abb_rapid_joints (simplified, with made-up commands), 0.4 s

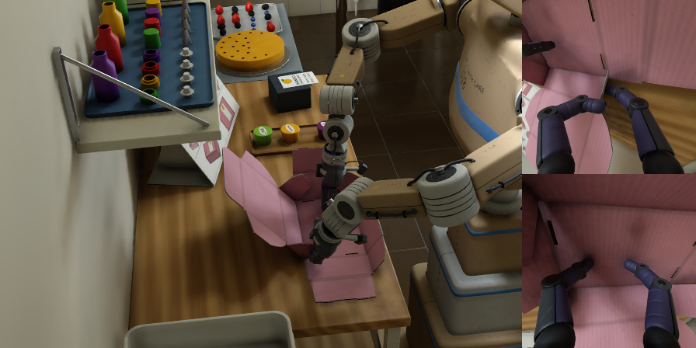R joints 81 -3 -105 66 -63 -9 69, 432 -27 23, 14 12 -98, -1 99 12, 45, tips 0 -31 146, 0 30 147. L joints 84 33 -111 80 -34 9 45, 492 157 56, 21 -50 -84, 14 86 -49, 0, tips 0 1 147, 0 -12 108. Torso joints 528. Base. Camera 659 1455 1237, -4 -81 -59, -99 9 -6
T_ROB_R: MoveAbsJ [81.0,-2.7,-104.9,66.4,-63.4,-8.8,68.7], v10, fine, tool0;
T_ROB_R: g_MoveTo 45.0;
T_ROB_R: Set_thumb [0.0,-31.1,146.1];
T_ROB_R: Set_index [0.0,30.4,146.7];
T_ROB_L: MoveAbsJ [84.0,33.0,-110.7,80.2,-33.8,9.2,45.3], v10, fine, tool0;
T_ROB_L: g_MoveTo 0.0;
T_ROB_L: Set_thumb [0.0,1.0,146.6];
T_ROB_L: Set_index [0.0,-11.6,108.1];
Set_torso [527.8];
Set_base [0.0,0.0,0.0];

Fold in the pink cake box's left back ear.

T_ROB_R: MoveAbsJ [79.8,-1.7,-105.1,66.6,-61.5,-8.9,67.6], v20, fine, tool0;
T_ROB_R: g_MoveTo 51.4;
T_ROB_R: Set_thumb [0.0,-37.1,147.9];
T_ROB_R: Set_index [0.0,30.7,146.8];
T_ROB_L: MoveAbsJ [81.5,23.6,-109.0,77.1,-34.0,4.7,49.8], v200, fine, tool0;
T_ROB_L: Set_thumb [0.0,-1.0,145.6];
T_ROB_L: Set_index [0.0,-11.8,108.4];
Set_torso [526.9];
